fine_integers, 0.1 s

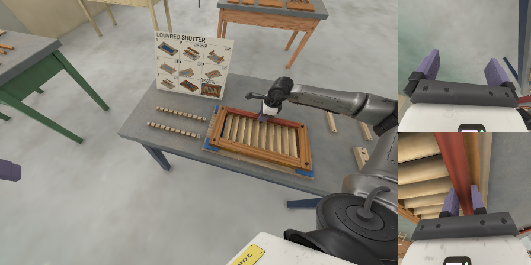R 381 -522 52, 0 0 -100, 65 -76 0, 27. L 501 323 290, 0 0 -100, 0 -100 0, 94. Base. Head -33 60. Camera 216 -36 588, 42 -27 -87, -55 -84 0
38125,-52247,5212,-29461,-10863,17,2706,50065,32327,28984,31412,32,-32,9400,0,0,0,-5767,10457

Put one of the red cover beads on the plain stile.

38124,-52249,5226,-29465,-10872,13,4206,50069,32326,28986,31412,32,-33,9400,-4,15,-3,-5765,10457
